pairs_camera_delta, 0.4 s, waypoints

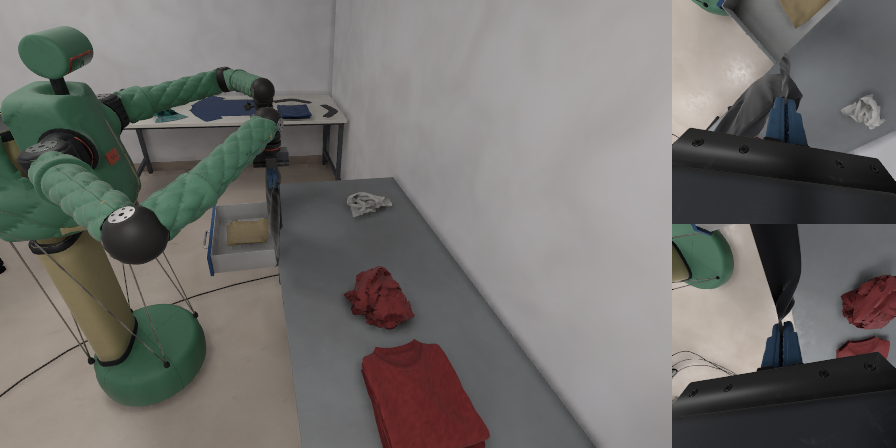R -212 -134 1128, -5 80 59, 97 -9 20, 2. L -285 -335 1396, -5 81 58, 67 -41 62, 2. Base. Camera 1814, 5 -81 -58

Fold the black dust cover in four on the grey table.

R: position x=-7 y=+3 z=-2 rotation rx=-0.6 ry=-0.1 rz=+0.2 grip=-2 | L: position x=-8 y=+2 z=+1 rotation rx=+0.4 ry=-0.8 rz=+0.1 grip=+1 | base forward=+0 left=+0 turn_left=+0.0
